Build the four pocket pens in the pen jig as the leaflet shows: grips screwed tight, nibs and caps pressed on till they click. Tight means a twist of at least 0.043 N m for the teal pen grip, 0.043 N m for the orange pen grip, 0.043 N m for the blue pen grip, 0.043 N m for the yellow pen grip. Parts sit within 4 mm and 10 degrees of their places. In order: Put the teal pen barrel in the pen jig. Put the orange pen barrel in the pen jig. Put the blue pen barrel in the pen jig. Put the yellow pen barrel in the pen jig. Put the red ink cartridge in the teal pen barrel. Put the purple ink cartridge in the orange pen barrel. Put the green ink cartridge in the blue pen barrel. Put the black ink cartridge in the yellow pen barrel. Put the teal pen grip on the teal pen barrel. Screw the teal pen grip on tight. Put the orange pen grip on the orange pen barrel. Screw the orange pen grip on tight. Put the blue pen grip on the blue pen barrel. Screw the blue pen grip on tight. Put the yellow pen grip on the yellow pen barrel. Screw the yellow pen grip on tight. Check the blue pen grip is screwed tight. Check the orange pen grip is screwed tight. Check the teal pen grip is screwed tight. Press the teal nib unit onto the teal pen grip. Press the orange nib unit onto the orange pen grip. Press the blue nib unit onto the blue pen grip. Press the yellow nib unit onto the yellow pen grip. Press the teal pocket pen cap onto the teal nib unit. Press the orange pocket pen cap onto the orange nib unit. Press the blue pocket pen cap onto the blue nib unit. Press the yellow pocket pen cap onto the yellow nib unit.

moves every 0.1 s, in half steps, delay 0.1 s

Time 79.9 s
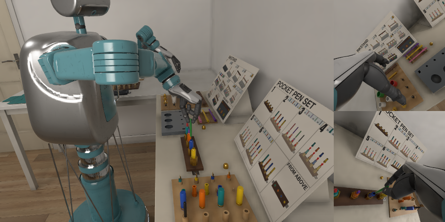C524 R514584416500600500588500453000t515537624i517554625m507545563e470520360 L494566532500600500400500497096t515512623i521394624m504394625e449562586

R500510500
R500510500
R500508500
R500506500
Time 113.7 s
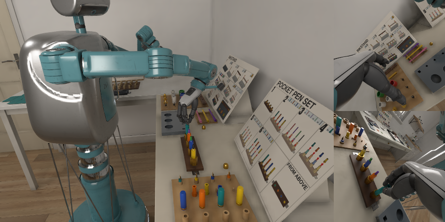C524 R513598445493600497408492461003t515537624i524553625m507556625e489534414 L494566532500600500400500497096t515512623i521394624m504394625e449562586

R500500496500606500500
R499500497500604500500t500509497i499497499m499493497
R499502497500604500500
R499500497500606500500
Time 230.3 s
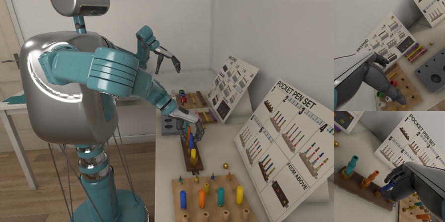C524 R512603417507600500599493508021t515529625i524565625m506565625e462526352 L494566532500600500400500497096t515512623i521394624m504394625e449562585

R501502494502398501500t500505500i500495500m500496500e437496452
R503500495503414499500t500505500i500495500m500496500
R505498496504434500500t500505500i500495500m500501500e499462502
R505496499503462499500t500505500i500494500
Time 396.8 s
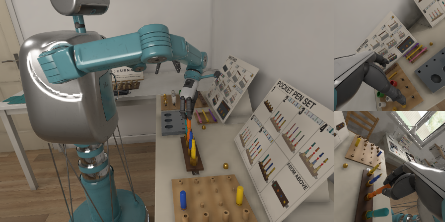C524 R513586431495600494451492413009t515534624i524557625m507559625e488517404 L494566532500600500400500497096t515512623i521394624m504394625e448562585

R500510500500500500500
R500510500
R500510500
R500508500
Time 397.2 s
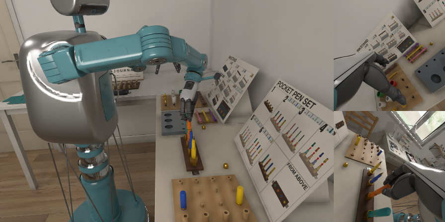C524 R513588431495600494451492413009t515534624i524557625m507559625e488518404 L494566532500600500400500497096t515512623i521394624m504394625e448562585

R500508500
R500508500
R500508500
hold
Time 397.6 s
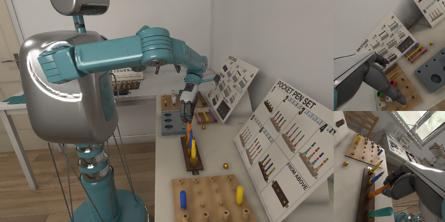C524 R513590431495600494451492413009t515534624i524557625m507559625e488519404 L494566532500600500400500497096t515512623i521394624m504394625e448562585

hold
hold
hold
hold
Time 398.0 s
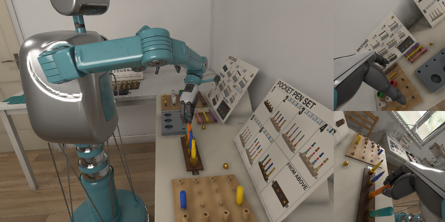C524 R513590431495600494451492413009t515534624i524557625m507559625e488519404 L494566532500600500400500497096t515512623i521394624m504394625e448562585

Rt503517494i499494498m499491496
R500504500t503521492i498492497m499488495
R500506500t503521492i498491497
R500508500m499488494
R500512500
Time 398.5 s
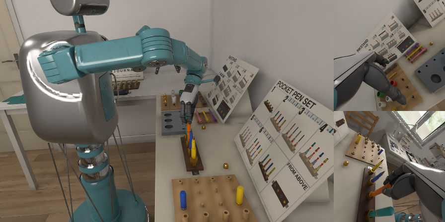C524 R513591431495600494451492413007t516535624i524557625m506559625e488519404 L494566532500600500400500497096t515512623i521394624m504394625e448562585

R500516500
hold
R500512500
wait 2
R500506500t501511497i499496499m500494498
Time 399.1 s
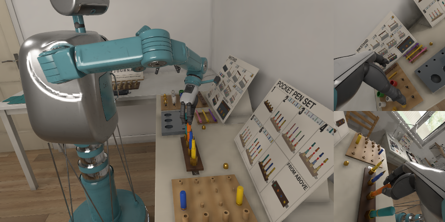C524 R513591431495600494451492413007t516535624i523557625m506558624e488520405 L494566532500600500400500497096t515512623i521394624m504394625e448562585

R500500500t499500500i500499500m500499500
R500500500t500499500i500501500m500501500
Rt500499500i500502500m500502500
Rt500499500i500502500m500502500
R500498500t500498500i500503500m500503500
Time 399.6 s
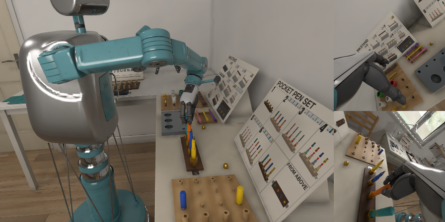C524 R513591431495600494451492413012t516533624i524559625m506560625e488520404 L494566532500600500400500497096t515512623i521394624m504394625e448562585

R500482500t500494500i500508500m500506500
R498466499m500506500
R498462492500492500500t500497500i500504500m500503500e495466493
R498466480500484500500i500501500e491458483
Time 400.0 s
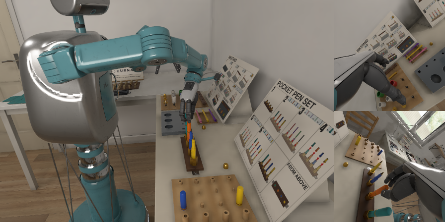C524 R513586431495600494451493413023t515528624i524566625m506566625e488515403 L494566532500600500400500497096t515512623i521394624m504394625e448562585

R495474460500474500500e488452472
R492484445500468500500e484460452
R489494438500464500500e484470440
R490498437500464500500
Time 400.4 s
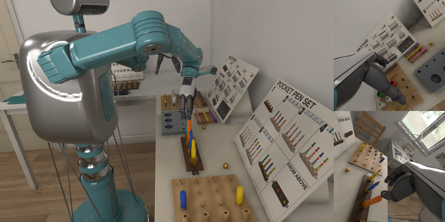C524 R512582422497600493470493405024t515528624i524566625m506566625e484507394 L494566532500600500400500497096t515512623i521394624m504394625e448562585

R490500437500464500500
R490502437500464500500
R490506437500464500500
R490506437498464499500
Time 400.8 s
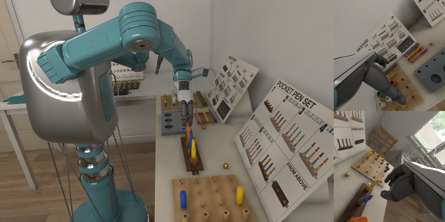C524 R509582408499600493498493400024t515528624i524566625m506566625e478504379 L494566532500600500400500497096t515512623i521394624m504394625e448562585

R490506437498464499500e462502430
R489508438500464500500
R490510437500464500500
R489510438500464500500e443516423
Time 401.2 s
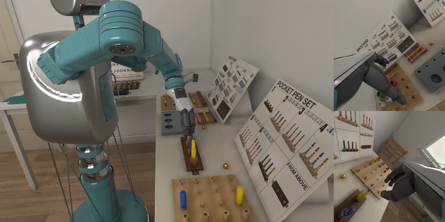C524 R507584394501600493525493403024t515528624i524566625m506566625e469505364 L494566532500600500400500497096t515512623i521394624m504394625e449562585

R489512438500464500500e433538415
R489514438500464500500e425556418
R489516438500464500500e415558423
R491514439498464499500e402562430 Le503500499
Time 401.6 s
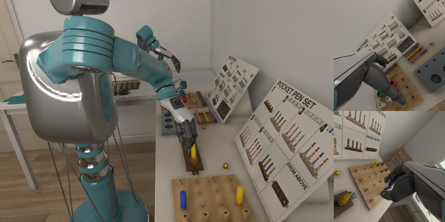C524 R505586381503600494551493414024t515528624i524566625m506566625e452515346 L494566532500600500400500497096t515512623i521394624m504394625e448562585

R489516438499464497500e393564441
R489518438501464498500e388562454
R491520439500462500500
R491524439498464499500
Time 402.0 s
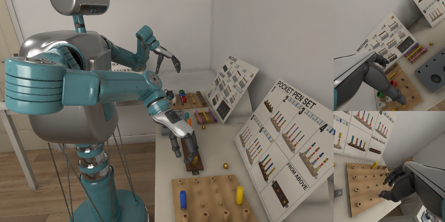C524 R503590367505600495572493431024t515528624i524566625m506566625e429527336 L494566532500600500400500497096t515512623i521394624m504394625e448562585

R492528445499464497500
R492534454500466500500
R495534472500478500500
R499530490500490500500
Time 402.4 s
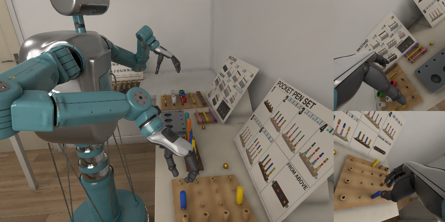C524 R501596356506600496587492451024t515528624i524566625m506566625e414532334 L494566532500600500400500497096t515512623i521394624m504394625e448562585

R498518499
R500506500
hold
hold
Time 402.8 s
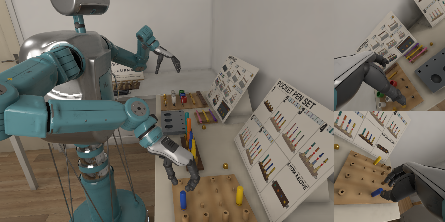C524 R501600356507600496588492454024t515528624i524566625m506566625e414532334 L494566532500600500400500497096t515512623i521394624m504394625e448562585

R500512500
R500522500
R500530500
R500532500t500503500i500497500m501498500
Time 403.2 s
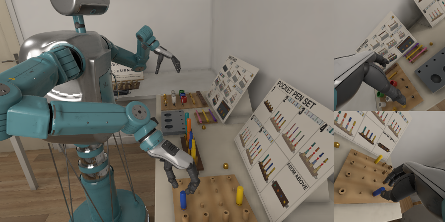C524 R501604356507600496588492453024t515528624i524566625m506566625e416532334 L494566532500600500400500497096t515512623i521394624m504394625e448562585

R500528500t500505500i500495500m501496500
R500522500t500505500i500495500m500496500
R500514500t500505500i500494500m500496500
Rt500504500i500494500m500496500
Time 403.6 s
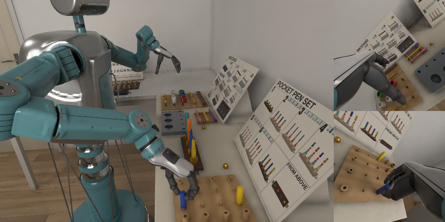C524 R501609356507600496588492454013t516533624i524561626m506562625e419532335 L494566532500600500400500497096t515512623i521394624m504394625e448562585

Rt499504500i500494500m500496500
Rt500502499i500498499m499500500
Rt500506498i499498499m500499499
Rt501511496i499497498m500497498
